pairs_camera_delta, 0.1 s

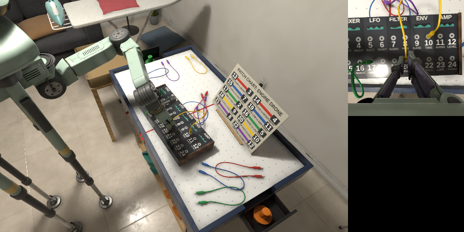R -22 29 1001, 33 43 84, 48 68 -54, 7. Base. Camera 1660, 0 -63 -78

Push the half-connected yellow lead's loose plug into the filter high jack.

position x=+1 y=+8 z=+9 rotation rx=-0.5 ry=-0.4 rz=+0.3 grip=-3 | base forward=+0 left=+0 turn_left=+0.0
